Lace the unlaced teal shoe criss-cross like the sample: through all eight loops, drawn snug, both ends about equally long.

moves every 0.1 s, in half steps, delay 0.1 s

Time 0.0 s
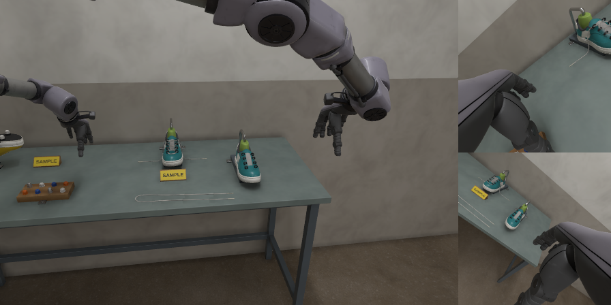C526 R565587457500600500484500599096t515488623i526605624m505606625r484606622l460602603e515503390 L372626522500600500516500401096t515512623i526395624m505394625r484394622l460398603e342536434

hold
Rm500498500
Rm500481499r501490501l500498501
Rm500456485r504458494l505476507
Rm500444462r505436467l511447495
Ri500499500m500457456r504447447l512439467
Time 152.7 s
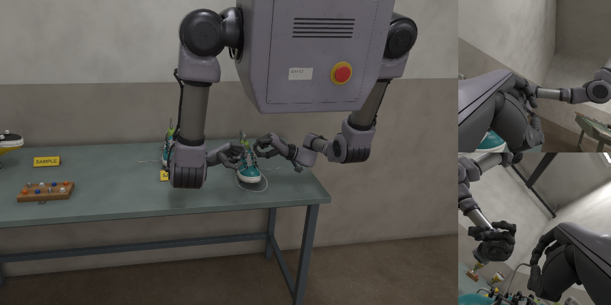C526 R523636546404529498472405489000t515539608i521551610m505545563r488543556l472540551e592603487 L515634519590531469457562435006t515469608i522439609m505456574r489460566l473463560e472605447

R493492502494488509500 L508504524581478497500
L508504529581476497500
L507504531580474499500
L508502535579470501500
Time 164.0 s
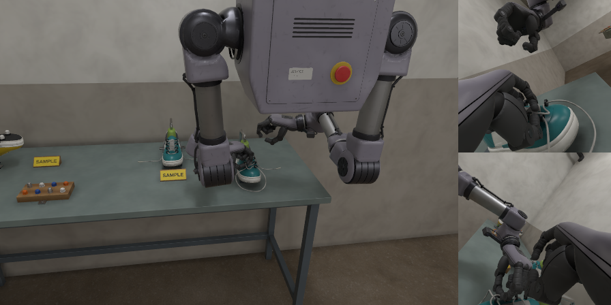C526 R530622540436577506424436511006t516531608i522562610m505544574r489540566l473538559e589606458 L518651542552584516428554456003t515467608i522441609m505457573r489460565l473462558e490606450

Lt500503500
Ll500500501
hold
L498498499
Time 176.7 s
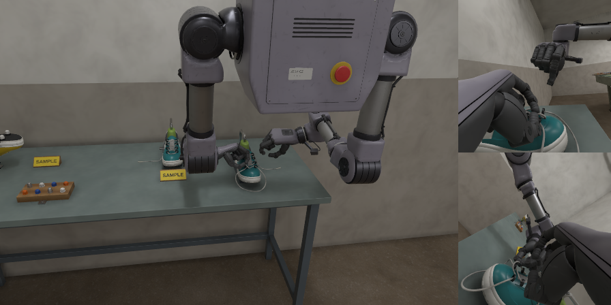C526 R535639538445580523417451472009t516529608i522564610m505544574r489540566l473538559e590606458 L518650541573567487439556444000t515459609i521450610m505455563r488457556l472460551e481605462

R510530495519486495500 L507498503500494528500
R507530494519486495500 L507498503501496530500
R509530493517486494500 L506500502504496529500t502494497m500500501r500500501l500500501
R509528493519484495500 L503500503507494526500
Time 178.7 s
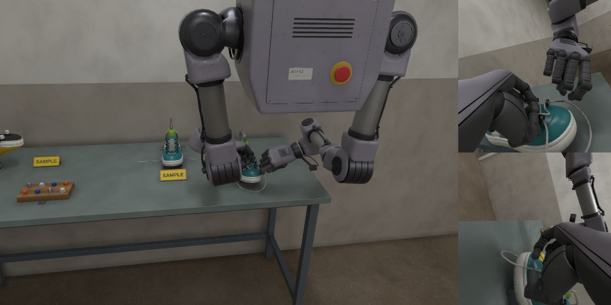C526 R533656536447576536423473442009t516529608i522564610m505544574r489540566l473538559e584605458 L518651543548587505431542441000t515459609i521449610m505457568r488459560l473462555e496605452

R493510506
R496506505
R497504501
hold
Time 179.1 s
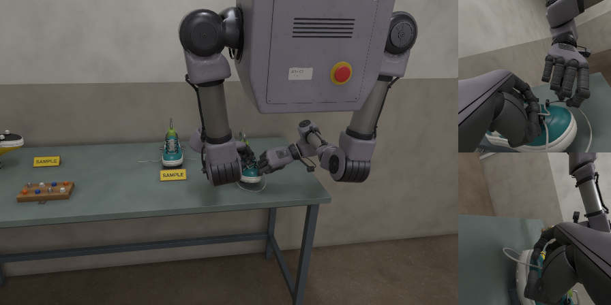C526 R532657537447576537423474442009t516529608i522564610m505544574r489540566l473538559e583605459 L518651543548587505431542441000t515459609i521449610m505457568r488459560l473462555e496605452

R500500500
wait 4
R499498502
hold
hold
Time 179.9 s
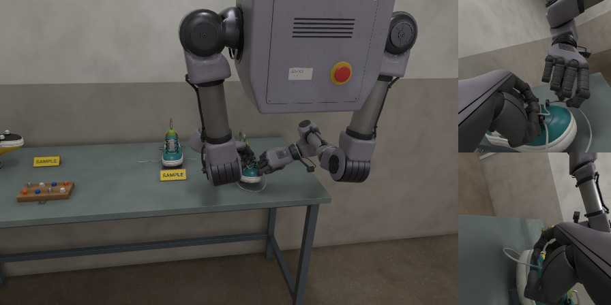C526 R532657537447576537423474442009t516529608i522564610m505544574r489540566l473538559e583605459 L518651543548587505431542441000t515459609i521449610m505457568r488459560l473462555e496605452

hold
Rt500504500i500497500
Rt500506500i500495500
Ri500495500
Ri500495500
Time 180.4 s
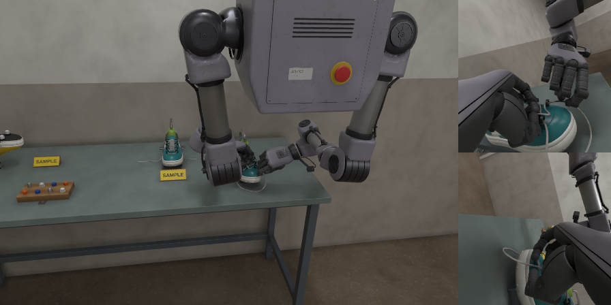C526 R532657537447576537423474442002t516534608i522559610m505544574r489540566l473538559e583605459 L518651543548587505431542441000t515459609i521449610m505457568r488459560l473462555e496605452

Ri500495500
Rt500502500i500495500
Rt500502500i500495500
Rt500503500i500495500
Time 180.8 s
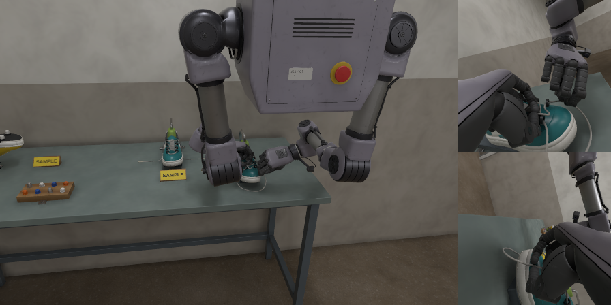C526 R532657537447576537423474442000t516536608i521554610m505544574r489540566l473538559e583605459 L518651543548587505431542441000t515459609i521449610m505457568r488459560l473462555e496605452

Rt500504500
Rt500504500
Rt500504500i500497499
Rt500505500i500495498
hold
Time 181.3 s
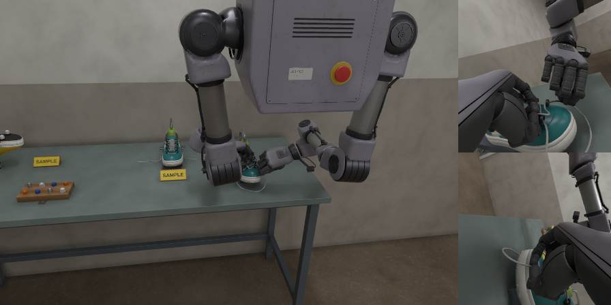C526 R532657537447576537423474442000t515540610i521551611m505544574r489540566l473538559e583605459 L518651543548587505431542441000t515459609i521449610m505457568r488459560l473462555e496605452

Rt500502498i500498498
Rt501505497i500495496m500500499r500500499l500500499
R503502499t501506496i500494495m500500497r500500497l500500497
R505502498
R507504494m500500497r500500497
R509504495m500500497r500500497l500500498
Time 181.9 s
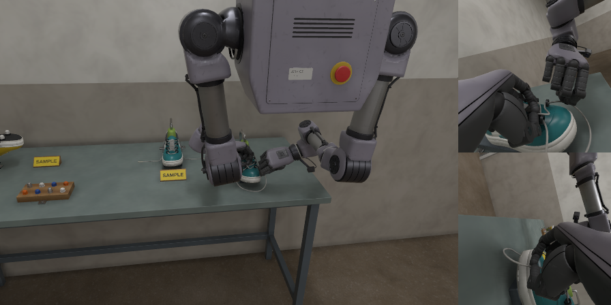C526 R533657537447576537423474442000t516540609i521551610m505544571r489540563l473538556e583605459 L518651543548587505431542441000t515459609i521449610m505457568r488459560l473462555e496605452

R509504495m500500497l500500498
R509502495m500500497r500500497l500500498
R507504494m500500497r500501498l500501498
R507504494m500500497r500501498l500501498
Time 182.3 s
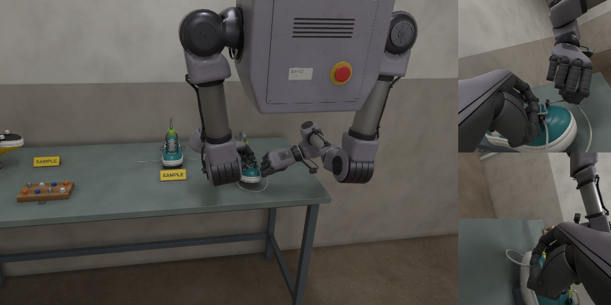C526 R535658535447576537423474442000t516540609i521551610m505544567r489540559l473538554e585606458 L518651543548587505431542441000t515459609i521449610m505457568r488459560l473462555e496605452

R506502496m500500497
Rr500501499l500501499
hold
Rr500501499
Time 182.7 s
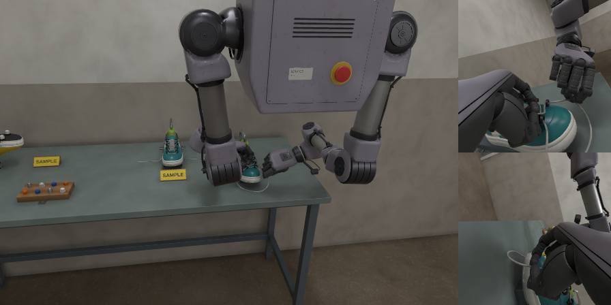C526 R536658535447576537423474442000t516540609i521551610m505544564r488541558l472539552e586606457 L518651543548587505431542441000t515459609i521449610m505457568r488459560l473462555e496605452

hold
hold
hold
Rt500501498i500499498m500500503r500500502l500499502 Lt501500498i500500498m500500502r500501502l500500501
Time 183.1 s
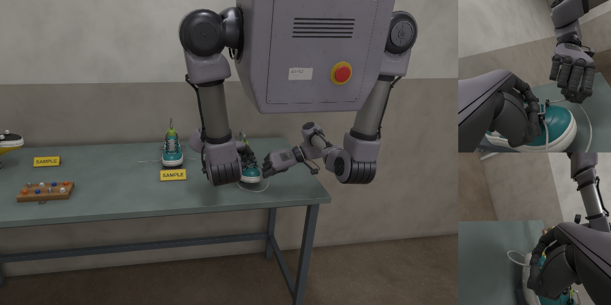C526 R536658535447576537423474442000t516540609i521551610m505544564r488542557l472540552e586606457 L518651543548587505431542441000t515459609i521449610m505457568r488459560l473462555e496605452

Rt500494499i501508499m500500506r500499505l500499504 Lt501506500i501493499m500500504r500501504l500501504
Rt500489500i501513500m500498508r500498508l500499505 Lt501510500i501489500m500500506r500501505l500501505
Ri501513500m500500507l500499505 Lt501510500i501489500
Rt500493500i501507500r500499504 Lt500506500r500500502
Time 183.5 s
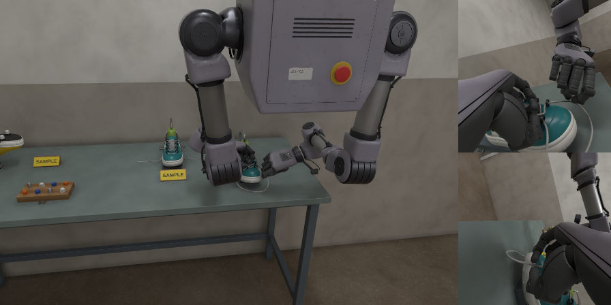C526 R536658535447576537423474442006t516531609i522562610m505543572r489540564l473538557e586606457 L518651543548587505431542441004t515467608i522440610m505457574r489460565l473463559e496605452

Rm500501502 Li500498500
Lt500502500
hold
R503496497 L498496499
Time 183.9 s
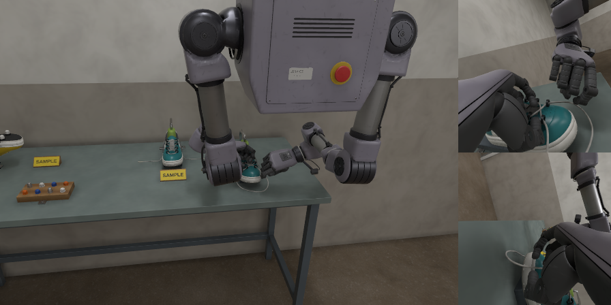C526 R536658535447576537423474442010t516529608i522564609m505544574r489540566l473538559e586606457 L518651543548587505431542441008t515470608i522438610m505457574r489460566l473463560e496605452

R509490495 L494490500
R515480489 L487482499505502498500
R517470489497502501500 L481478503512504496500t500499500
R506460502483514504500 L480484507519508495500
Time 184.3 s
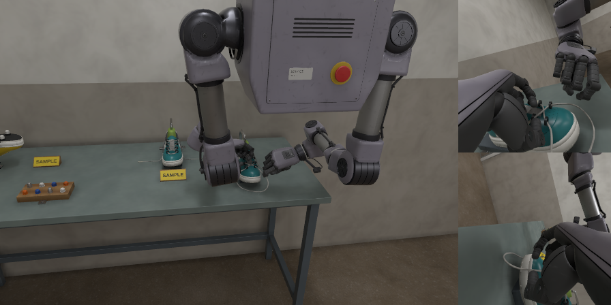C526 R538654533447577536422473443010t516529608i522564609m505544574r489540566l473538559e589605454 L516648543549587508431545443008t515470608i522438610m505457574r489460566l473463560e493605451

R492450516471524508500 L482492512525510491500
R484444524465528512500 L483498515530512490500
R483442521464526514500 L484500513530512490500
R485442518464524514500 L485502511528512489500
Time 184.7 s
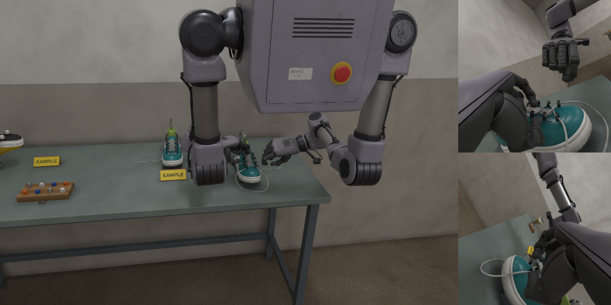C526 R536643536447580527416456467010t516529608i522564609m505544574r489540566l473538559e589606455 L512647546556580521430559460007t516470608i522438610m505457574r489460566l473463560e483606452

R485440516464524514500 L485502511528512489500
R483438515462522515500 L484502513529510492500
R484436513461522517500 L487502512526510493500
R485434511461520517500 L493500508516506493500
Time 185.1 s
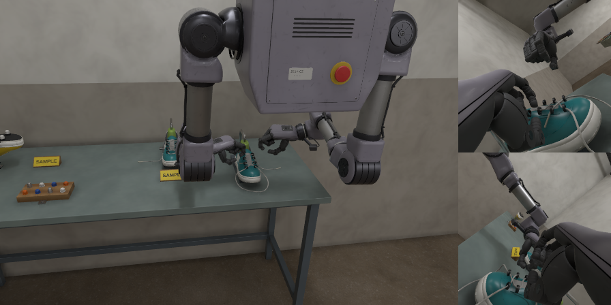C526 R532630539442580514419442495010t516529608i522564609m505544574r489540566l473538559e589606457 L510647549563571531432570479007t516470608i522438610m505457574r489460566l473463560e476605457

R486440508466516517500 L497500503505502498500
R491462505479510511500
hold
R500500500499500502500
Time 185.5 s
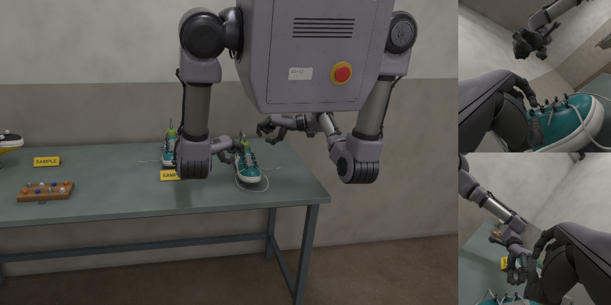C526 R530621540437577506423437511010t516529608i522564609m505544574r489540566l473538559e588606458 L509647550564570533432571481007t516470608i522438610m505457574r489460566l473463560e475605458

hold
hold
R500500500 L501504498487486490500t500498500i500502500
L499508497471472480500t500499500m500500499
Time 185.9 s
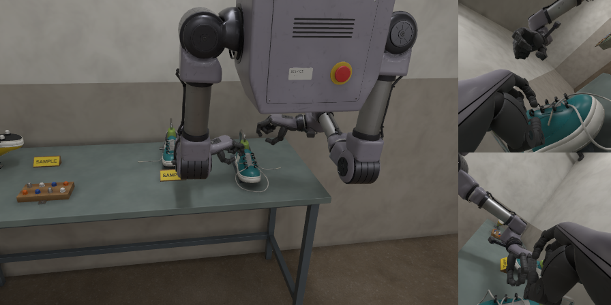C526 R530622540436577506424436511010t516529608i522564609m505544574r489540566l473538559e589606458 L509647550564569532435572476007t516469608i522438610m505457574r489460566l473463560e475605456

L500510494466466476500t501496499i500504498m500500497r500500498l500500498
L500508496466466478500t500501500i500501500m500499500r500500501l500500499
L501508496466466478500t500498499i500502499m500499500r500500499
L501508496466466476500t499501501i500499501m500500502r500500501l500500501
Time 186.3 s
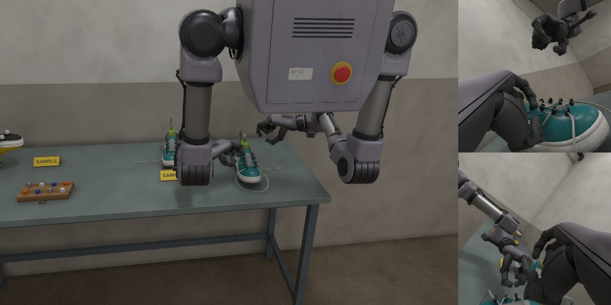C526 R530622540436577506424436511010t516529608i522564609m505544574r489540566l473538559e589606458 L509648549568566531457571444005t516468608i522441609m505456573r489460566l473463559e477606448

L500510496468466477500t500499501
L499508497468466479500t500500501
L501508496468466479500
L503510497468466479500
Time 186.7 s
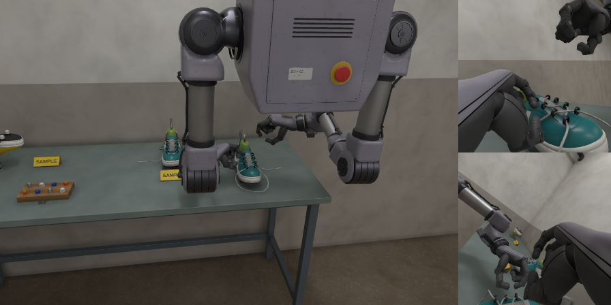C526 R530622540436577506424436511010t516529608i522564609m505544574r489540566l473538559e589606458 L509650548571562533485559420004t515467609i522440609m505456574r489460566l473463559e483606440

L507514498469468479500
L510514502472472483500
L513514505485484490500
L513512505
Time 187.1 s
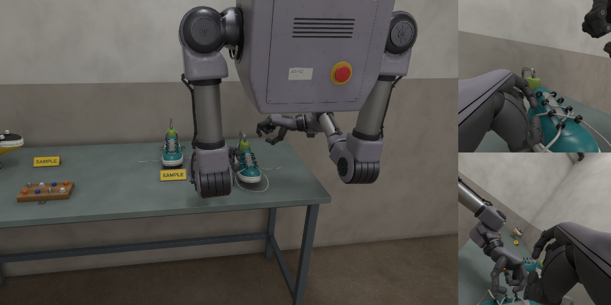C526 R531622540437577506424436511010t516529608i522564609m505544574r489540566l473538559e589606458 L512653548572560535508543410004t515467609i522440609m505456575r489460566l473463559e491605437

L509508506
L506504502
L504504501
hold
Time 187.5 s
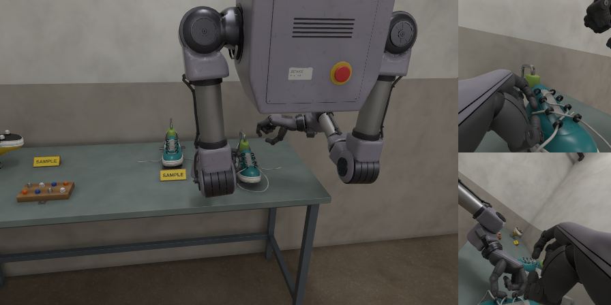C526 R530622540436577506424436511010t516529608i522564609m505544574r489540566l473538559e589606458 L512654549572560535508543410003t516467608i522440609m505456575r489460566l473463559e492605438

hold
Lt499499501i500501500
Lt499496501i499505500
hold
Li500505500
Lt500497500i500505500
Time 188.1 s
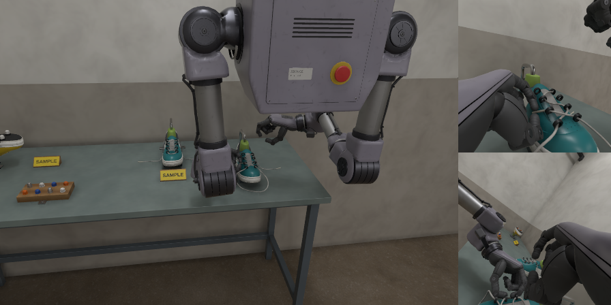C526 R530622540436577506424436511010t516529608i522564609m505544574r489540566l473538559e589606458 L512654549572560535508543410000t516463608i522445609m505456575r489460566l473463559e492605438

Li500505500
Lt500497500
Lt500497501
Lt500500499i500501499m500500499
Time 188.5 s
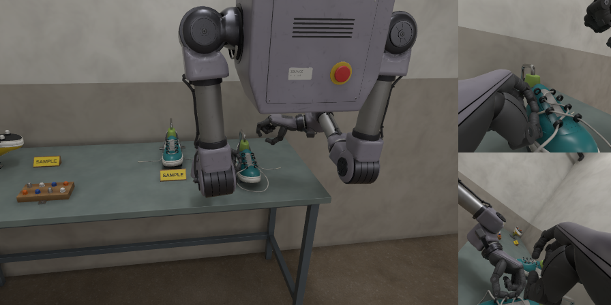C526 R530622540436577506424436511010t516529608i522564609m505544574r489540566l473538559e589606458 L512654549572560535508544410000t516461608i521449610m505456575r489460566l473463559e492605438

Lt501498498i500504497m500500497r500500498l500500498
L506502502t501496497i500505496r500500497
Lt501496498i500505497m500500497l500500497
Lm500500497r500500497
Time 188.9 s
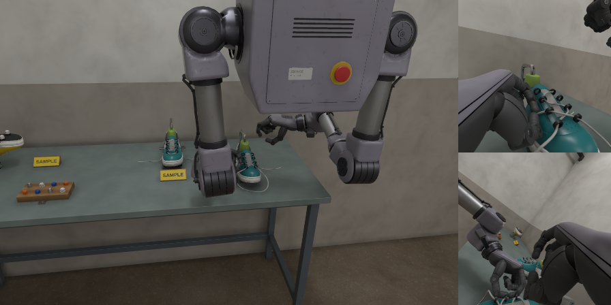C526 R530622540436577506424436511010t516529608i522564609m505544574r489540566l473538559e589606458 L513654549572560535508544410000t515461607i521449609m505456572r489460563l473463557e492605438

Lm500500497r500500497l500500498
Lm500500497l500500498
Lm500500497r500500497l500500498
hold
Rt500503500i500498500 L502496501503502499500m500500497r500499497l500499498
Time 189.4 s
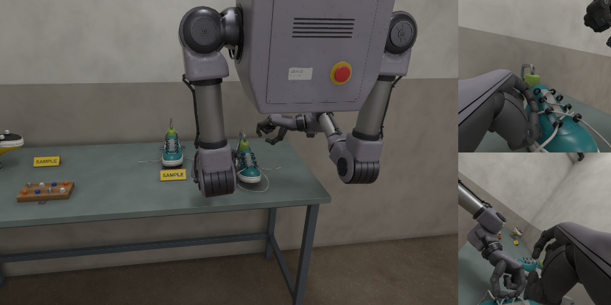C526 R530622540436577506424436511010t516529608i522564609m505544574r489540566l473538559e589606458 L513654549572560535508544410000t515461607i521449609m505456567r489460559l473463554e492605438

Rt500504500 L497484501511508500500
Rt500502500i500500501 L495474502522514500500m500500497r500499498l500499498
Ri500500501 L497474501528518500500
R497504501503500503500t500502499i500497499m500500499r500501499l500500499 L502478501532520500500t501497499i500503499m500499499r500499500l500499499
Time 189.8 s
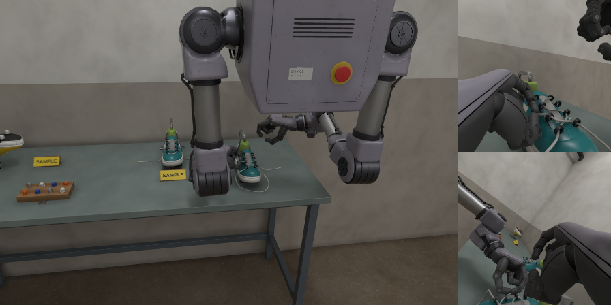C526 R530622540436577506424436511007t516531608i522563610m505544574r489540566l473538559e589606458 L512650549575555536500555417000t515462608i521450608m505456564r488459557l473461552e486606439

R497510501510498513500t500498500i500499499m500500501r500501500l500500501 L506478502532520500500
R497516503516496519500t500500501i500499500m500500501 L506478502532520500500t503495498i500504498r500499500
R496520505517496522500t500499501m500500501r500500501l500500501 L508480501532520500500t503494498
R496520505519496523500 L508482501532520500500t502496498i500503498
